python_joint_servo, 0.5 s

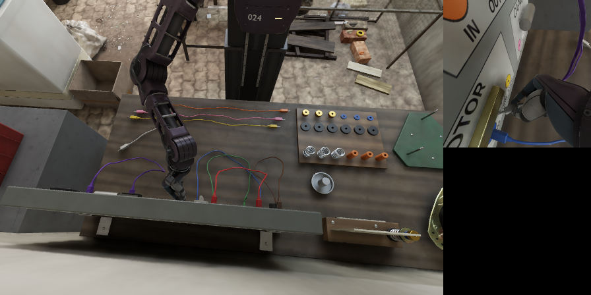R joints 37 37 -49 87 22 -77 153, 580 -221 68, 62 36 -70, -6 -86 -50, 0, tips 5 30 103, 14 45 106, 6 38 53, -9 36 47, -19 35 43. Torso joints 788. Base. Camera 651 -64 739, -36 -6 -93, -9 100 -3
arm.servo_j([0.650, 0.638, -0.863, 1.524, 0.389, -1.338, 2.676])
arm.gripper.move(0.000)
arm.move_thumb(0.005, 0.030, 0.103)
arm.move_index(0.014, 0.045, 0.106)
arm.move_middle(0.006, 0.038, 0.053)
arm.move_ring(-0.009, 0.036, 0.047)
arm.move_little(-0.019, 0.035, 0.043)
torso.move(0.788)
base.move(0.000, 0.000, 0.000)

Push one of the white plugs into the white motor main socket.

arm.servo_j([0.651, 0.644, -0.857, 1.521, 0.396, -1.334, 2.668])
arm.move_thumb(0.024, 0.061, 0.088)
arm.move_index(0.020, 0.016, 0.089)
arm.move_ring(-0.009, 0.036, 0.046)
arm.move_little(-0.018, 0.035, 0.043)
